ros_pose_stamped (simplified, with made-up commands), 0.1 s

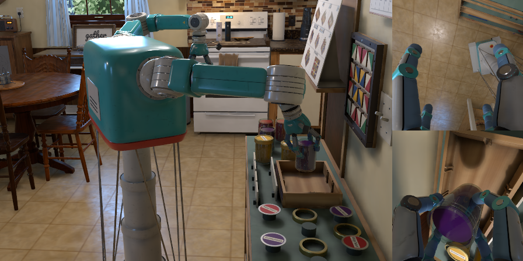R 487 -300 160, 38 -9 -92, -47 84 -27, 62, tips 0 -37 123, 38 0 123, 0 38 123, -37 0 123. L 390 342 308, 0 0 -100, 53 -85 0, 126, tips 0 73 123, 73 0 123, 0 -73 123, -73 0 123. Base. Camera -349 -1399 687, 36 87 -32, 92 -39 -2
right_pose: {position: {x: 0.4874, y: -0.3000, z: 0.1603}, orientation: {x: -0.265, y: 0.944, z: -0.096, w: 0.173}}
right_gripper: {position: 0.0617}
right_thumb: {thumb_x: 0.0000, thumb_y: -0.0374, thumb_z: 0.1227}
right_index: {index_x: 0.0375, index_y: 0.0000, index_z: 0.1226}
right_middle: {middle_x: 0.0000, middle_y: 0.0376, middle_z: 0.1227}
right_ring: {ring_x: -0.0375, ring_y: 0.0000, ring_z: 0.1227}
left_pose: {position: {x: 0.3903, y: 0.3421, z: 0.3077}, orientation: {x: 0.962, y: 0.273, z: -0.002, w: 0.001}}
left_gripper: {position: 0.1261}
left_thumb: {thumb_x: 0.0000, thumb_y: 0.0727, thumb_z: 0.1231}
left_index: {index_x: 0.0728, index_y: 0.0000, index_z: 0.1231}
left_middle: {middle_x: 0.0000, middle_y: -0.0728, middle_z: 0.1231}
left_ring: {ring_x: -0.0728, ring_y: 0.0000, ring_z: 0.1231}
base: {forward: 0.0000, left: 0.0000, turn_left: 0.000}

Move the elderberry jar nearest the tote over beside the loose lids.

right_pose: {position: {x: 0.4497, y: -0.3401, z: 0.1658}, orientation: {x: -0.239, y: 0.952, z: -0.095, w: 0.163}}
right_gripper: {position: 0.0471}
right_thumb: {thumb_x: 0.0000, thumb_y: -0.0146, thumb_z: 0.1153}
right_index: {index_x: 0.0053, index_y: 0.0000, index_z: 0.1100}
right_middle: {middle_x: 0.0000, middle_y: 0.0054, middle_z: 0.1100}
right_ring: {ring_x: -0.0054, ring_y: 0.0000, ring_z: 0.1100}
left_pose: {position: {x: 0.3901, y: 0.3422, z: 0.3077}, orientation: {x: 0.962, y: 0.273, z: -0.002, w: 0.001}}
